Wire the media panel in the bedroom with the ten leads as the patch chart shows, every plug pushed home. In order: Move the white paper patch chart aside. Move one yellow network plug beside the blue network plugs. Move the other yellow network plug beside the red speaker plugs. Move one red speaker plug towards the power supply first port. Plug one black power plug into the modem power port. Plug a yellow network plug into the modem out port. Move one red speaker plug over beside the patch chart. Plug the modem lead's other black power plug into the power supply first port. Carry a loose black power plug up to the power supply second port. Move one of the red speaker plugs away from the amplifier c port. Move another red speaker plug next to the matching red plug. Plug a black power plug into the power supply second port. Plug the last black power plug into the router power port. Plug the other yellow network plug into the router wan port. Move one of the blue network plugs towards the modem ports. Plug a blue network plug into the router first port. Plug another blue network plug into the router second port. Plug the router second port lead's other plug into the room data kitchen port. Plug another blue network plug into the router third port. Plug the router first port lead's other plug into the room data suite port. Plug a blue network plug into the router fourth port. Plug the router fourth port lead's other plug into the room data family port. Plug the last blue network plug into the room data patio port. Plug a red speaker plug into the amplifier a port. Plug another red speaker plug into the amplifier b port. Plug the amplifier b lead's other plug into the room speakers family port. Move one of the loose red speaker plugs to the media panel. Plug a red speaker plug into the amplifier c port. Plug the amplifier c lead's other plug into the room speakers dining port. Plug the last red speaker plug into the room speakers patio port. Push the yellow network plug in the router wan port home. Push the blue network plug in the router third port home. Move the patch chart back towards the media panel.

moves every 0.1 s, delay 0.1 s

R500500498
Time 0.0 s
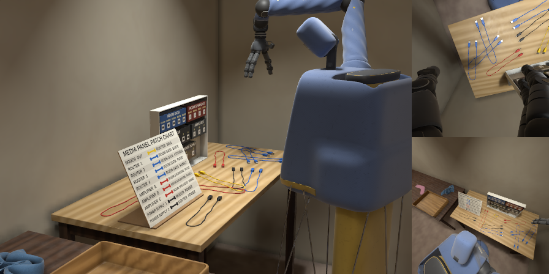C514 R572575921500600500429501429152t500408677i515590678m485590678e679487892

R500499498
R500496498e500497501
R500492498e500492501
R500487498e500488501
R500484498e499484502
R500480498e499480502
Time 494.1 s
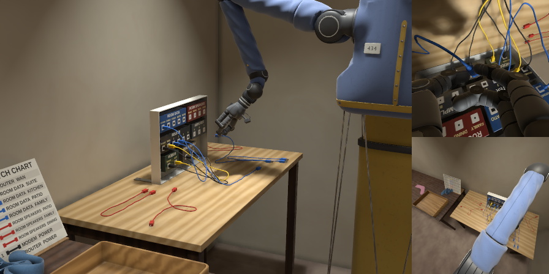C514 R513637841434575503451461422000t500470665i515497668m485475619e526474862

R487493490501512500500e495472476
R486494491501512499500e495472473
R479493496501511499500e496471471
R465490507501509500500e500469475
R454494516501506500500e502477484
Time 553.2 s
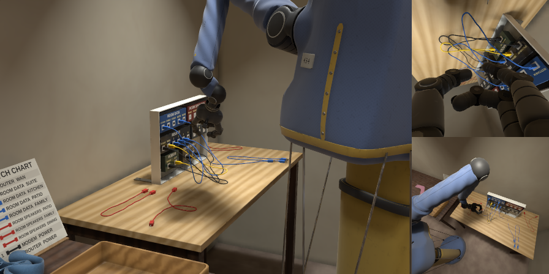C514 R500623784482571568409461516000t500473673i515513678m485475619e523470785

R505502504501503500500e525513514
R505502504500503500500e526513512
R505502503500503500500e525512511
R505502504500503500500e524512510
R505502504e524512509
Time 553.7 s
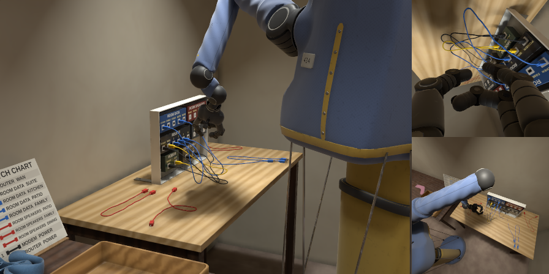C514 R502624787485571569410461521000t500473673i515513678m485475619e535477791

R505502504501502500500e524513510
R505502504500503500500e523513508
R505501504500503500500e523511507
R505501504500503500500e521511506
R506502504500503501500e522512506
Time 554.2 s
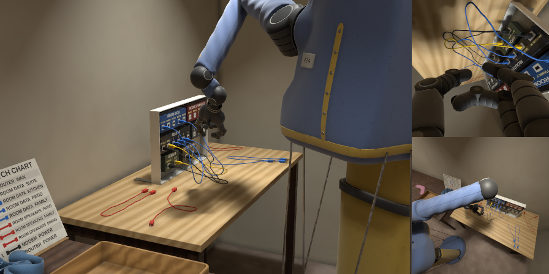C514 R505625790489571569411462525000t500473673i515513678m485475619e545484795

R505502504500503501500e520512505
R505502504500503500500e520511505
R505502504500503500500e521512505
R507502506500504500500e527516506
R509503508500505500500e530519506
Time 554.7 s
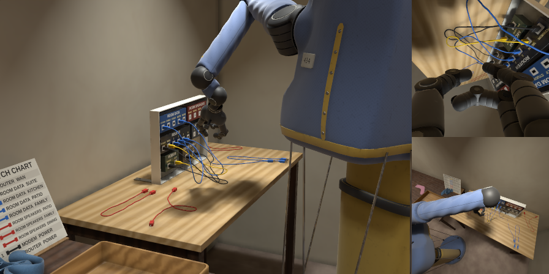C514 R508627793492571570413461530000t500473673i515513678m485475619e555491798

R511505510500506500500e527516505
R511505511500506501500e523510503
R511505511500506501500e521506502
R511505510500506500500e519506502
R510504510500506500500e520506502
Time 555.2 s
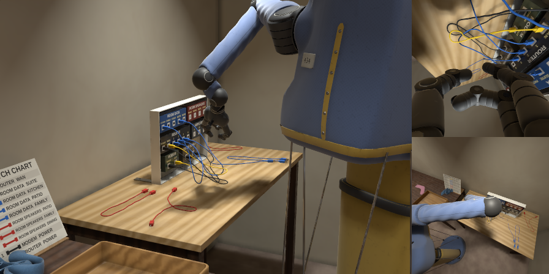C514 R514629799499572570417461539000t500473673i515513678m485475619e565496800

R513505514500508501500e522506501
R524510527499514501500e535511501
R535514539499520501500e548517501
R542517545499522502500e551520499
R543518546499523502500e547521497
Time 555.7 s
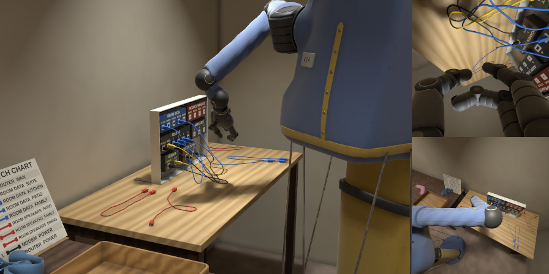C514 R528635815517573567432460561000t500473673i515513678m485475619e583503800

R542517546499523502500e542523496
R541516546499523502500e536524496
R540517545500523502500
R541517545500523502500e522523497
R540517546500523502500
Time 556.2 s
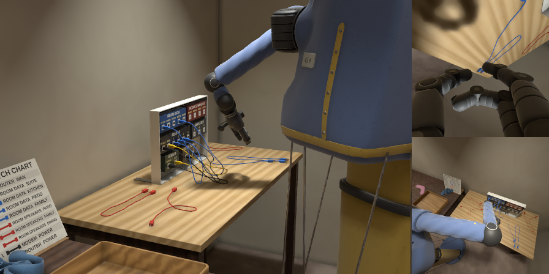C514 R549644837538574555461459583000t500473673i515513678m485475619e597511799

R542517546501524502500e514528497
R541515545502523502500e504526498
R541517544502523502500e498527499
R540516545502523502500e492526500
R540515545502523502500e485527501
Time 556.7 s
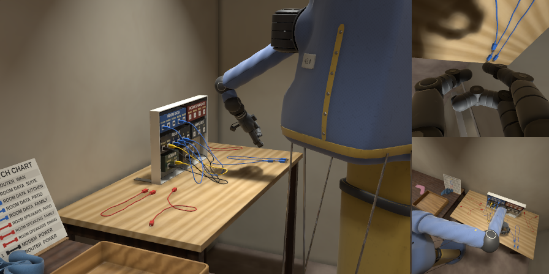C514 R574655864556576532505458591000t500473673i515513678m485475619e603526797

R539515543502521501500e478528502
R536514541502520501500
R530513534502517501500
R524511527502513501500
R520511523502511501500
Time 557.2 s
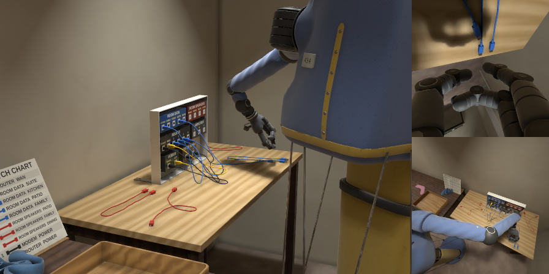C514 R591663882563577513535458584000t500473673i515513678m485475619e594537797

R519511522502510501500
R513512516502507500500
R507514510502504500500
R503515506502502500500
R504514504501502500500
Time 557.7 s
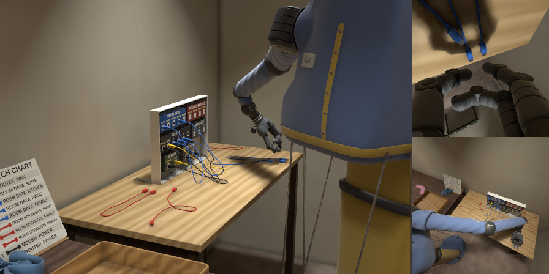C514 R599672891563578504548457577000t500473673i515513678m485475619e576553796

R502513503
R499512500
R499507497501500499500
Re483511495
Re498503499
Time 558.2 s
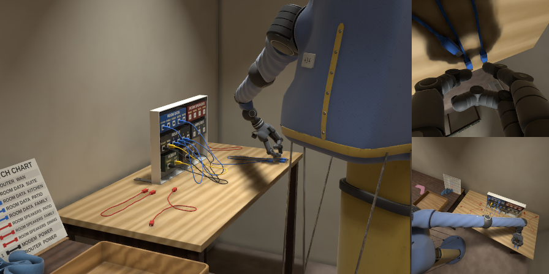C514 R600678893563578503549457576000t500473673i515513678m485475619e562563792

Re501501500
Re491503499
Re489502499
Re488503499
R501498494t500483499
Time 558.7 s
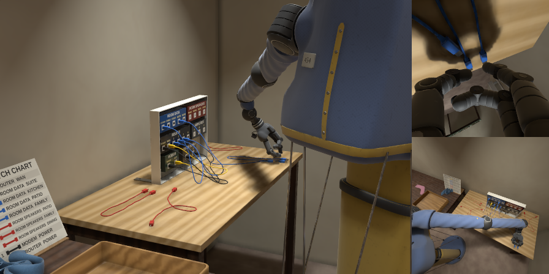C514 R600678893563577504549456576000t500473673i515513678m485475619e565563793

R501497494t500498498
hold
Rt500508498
hold
hold
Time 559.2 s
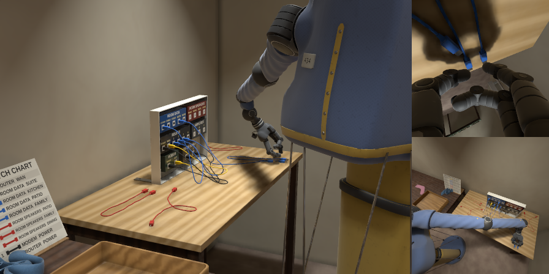C514 R600677893563577504549456576000t500471670i515513678m485475619e566562793

hold
hold
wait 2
R500502492501502500500e472510494
R500506489501505500500e465511493
R498510486501506500500e477509495
